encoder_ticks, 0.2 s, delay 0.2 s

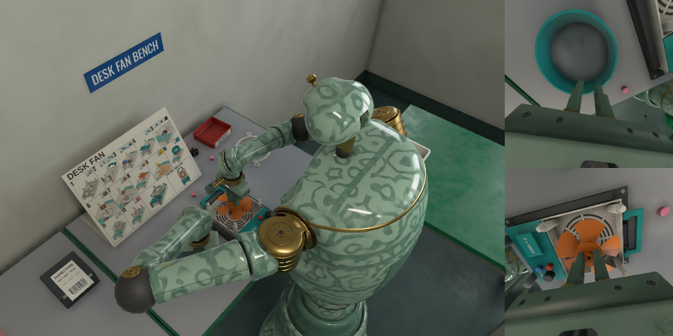R joints 65 5 -78 94 101 -124 36, 398 36 88, 1 -2 -100, 100 0 1, 17. L joints 100 63 -124 134 90 -79 52, 325 265 88, 0 0 -100, -71 -71 0, 22. Torso joints 329. Base. Camera -190 639 1231, 42 -50 -76, -77 -64 0
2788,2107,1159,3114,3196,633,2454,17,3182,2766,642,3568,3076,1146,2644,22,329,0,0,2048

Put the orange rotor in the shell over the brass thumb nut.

2777,2107,1166,3105,3186,645,2436,9,3182,2766,643,3568,3076,1146,2643,22,329,0,0,2048
